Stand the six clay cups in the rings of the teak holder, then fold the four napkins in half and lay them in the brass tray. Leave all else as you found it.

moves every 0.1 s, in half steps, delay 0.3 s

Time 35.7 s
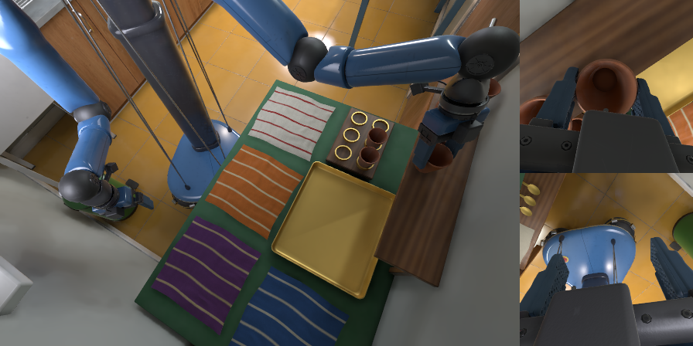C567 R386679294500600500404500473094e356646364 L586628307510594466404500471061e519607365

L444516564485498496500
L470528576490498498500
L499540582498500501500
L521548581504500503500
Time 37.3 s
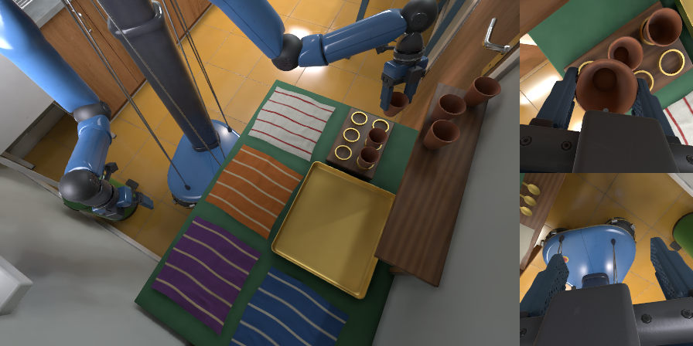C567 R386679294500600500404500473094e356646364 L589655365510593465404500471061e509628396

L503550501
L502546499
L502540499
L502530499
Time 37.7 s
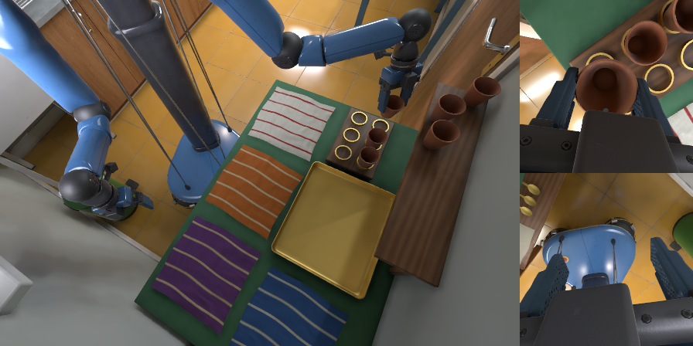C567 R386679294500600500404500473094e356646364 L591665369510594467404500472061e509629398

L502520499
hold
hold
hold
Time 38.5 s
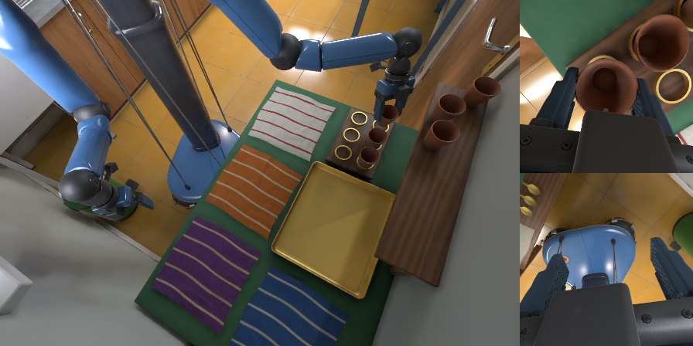C567 R386679294500600500404500473094e356646364 L592676369510594467404500472061e507630398

L498510501
L498510501
L500510500
L500510500
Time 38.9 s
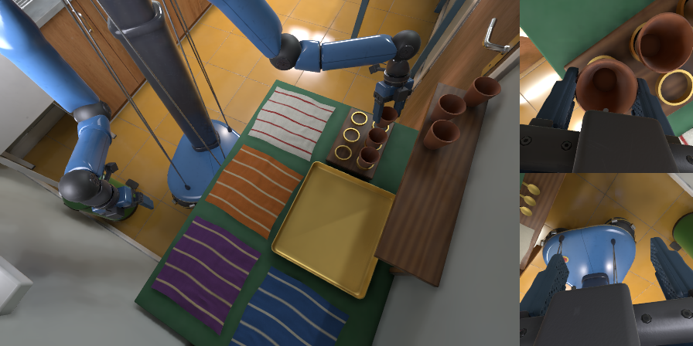C567 R386679294500600500404500473094e356646364 L592678369510594467404500471061e507630398

L500510500
L500510500
L500510500
L498508501
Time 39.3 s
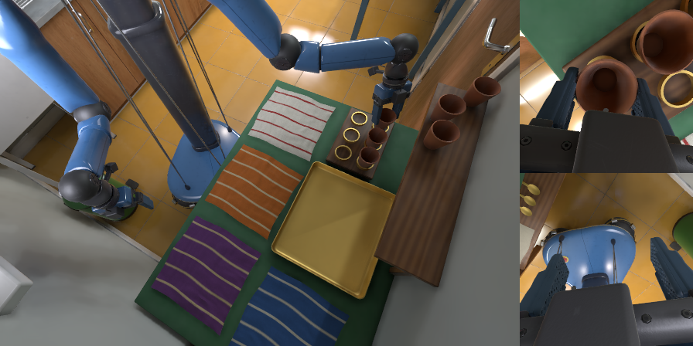C567 R386679294500600500404500473094e356646364 L592681369510594467404500472061e507630398

hold
L500500500
hold
hold
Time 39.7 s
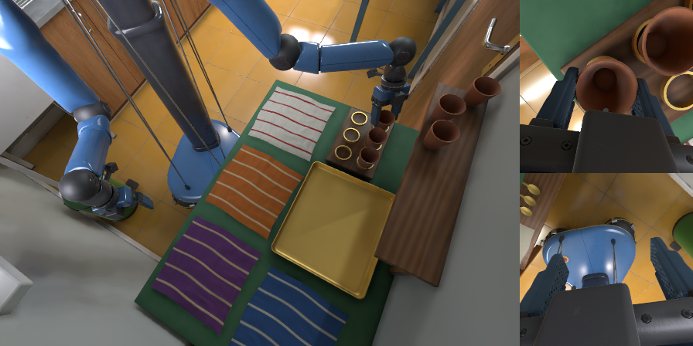C567 R386679294500600500404500473094e356646364 L592683369510594467404500472061e507630398

L500498500500502500518
hold
hold
hold
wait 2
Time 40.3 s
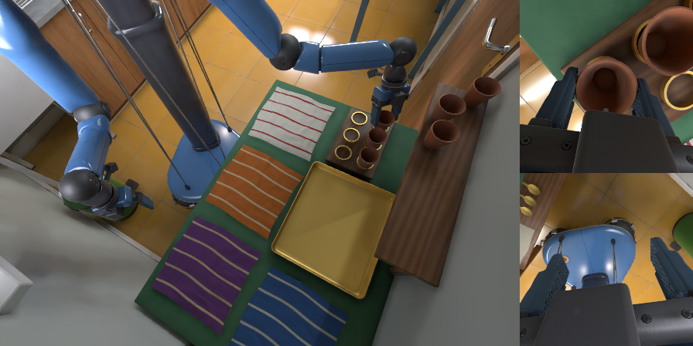C567 R386679294500600500404500473094e356646364 L592683368510594467404500472069e507630398

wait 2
L497490504
L497478508
L497466512
L495456513
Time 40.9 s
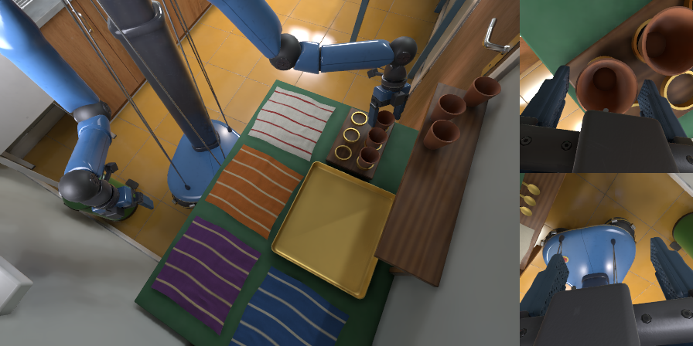C567 R386679294500600500404500473094e356646364 L592683369510594467404500472079e507630398

L494450510
L492448502497498499500
L486440484493498499500
L481432469490498498500
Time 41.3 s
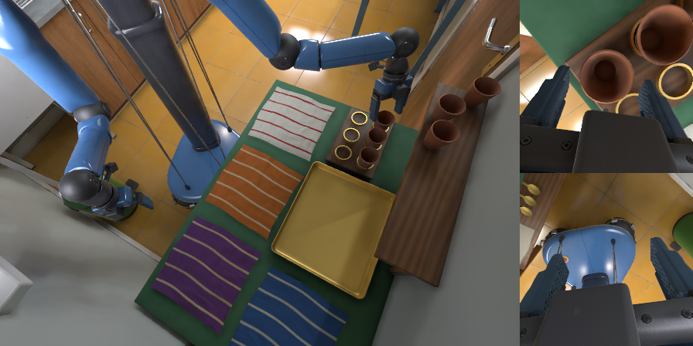C567 R386679294500600500404500473094e356646364 L591676371510594467404500472079e507630399

L482424458490496498500
L482420453490496498500
L483420450488496497500
L487422449489496496500
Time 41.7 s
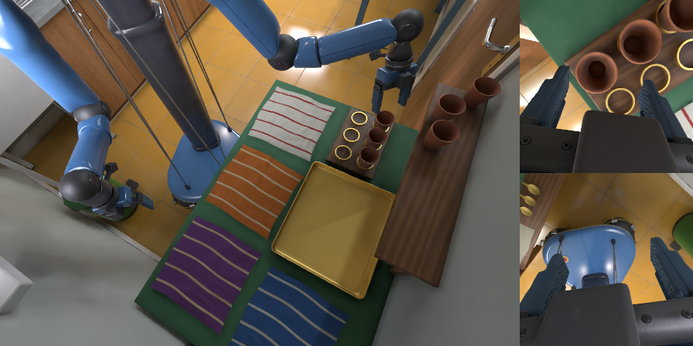C567 R386679294500600500404500473094e356646364 L588662368512592463404500471079e505631398

L491422444490498498500
L495424443490498498500
L499426441492496497500
L502428439495496498500
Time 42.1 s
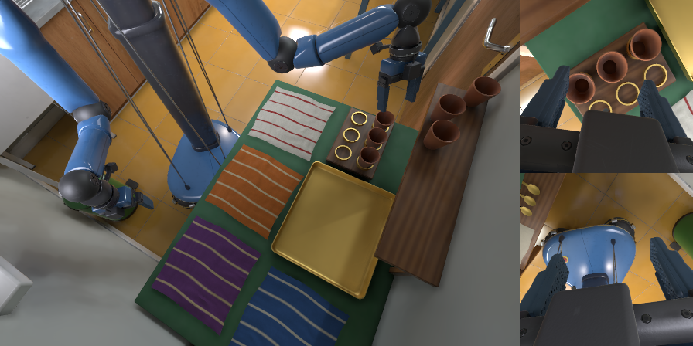C567 R386679294500600500404500473094e356646364 L585645357515589456405500467079e506630395

L509436438
L516446440501500502500
L529466444508504503500
L539484451515508504500
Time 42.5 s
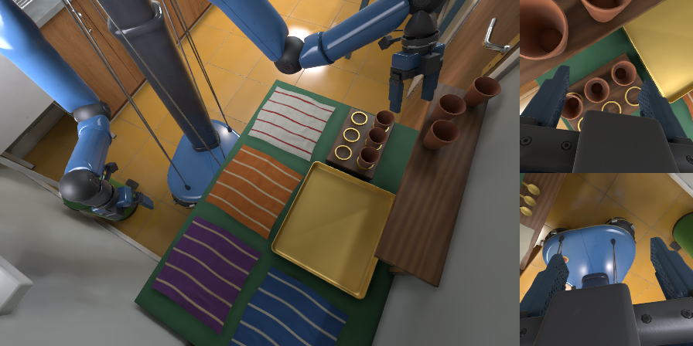C567 R386679294500600500404500473094e356646364 L585628344518586452406500465079e512625389

L541496461516508506500
L536502470516506506500
L526512476512504503500
L516520482507504501500
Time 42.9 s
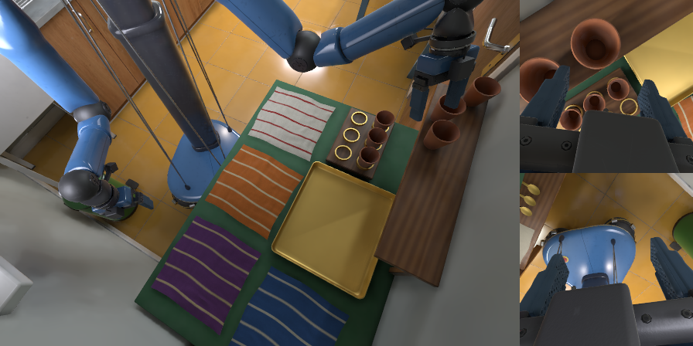C567 R386679294500600500404500473094e356646364 L590620332515589457405500468079e520614380

L507526488504502500500
L504530489
L502532490503500501500
L503532492503500501500
